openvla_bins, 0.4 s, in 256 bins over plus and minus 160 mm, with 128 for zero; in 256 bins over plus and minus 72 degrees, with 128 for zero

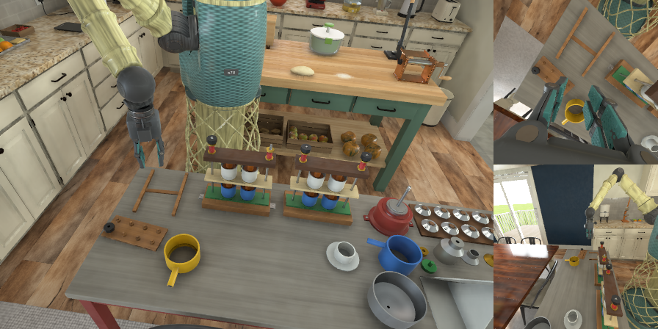R -282 -21 850, -7 75 66, 97 -11 23, 40. Camera 1674, 7 -75 -66

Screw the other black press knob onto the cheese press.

98 157 134 132 77 83 91
